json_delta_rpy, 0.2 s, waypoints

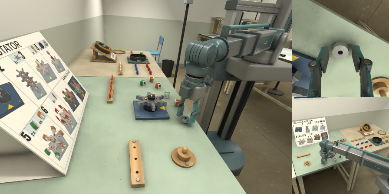R 429 -561 879, 0 0 -100, 87 49 0, 44. Camera 885 -799 1204, -87 16 -47, 14 99 7

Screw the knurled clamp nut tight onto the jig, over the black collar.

{"arm": {"position": {"x": 0.4, "y": 0.4, "z": -3.1}, "rotation": {"roll": 0.0, "pitch": 0.0, "yaw": -0.4}}}
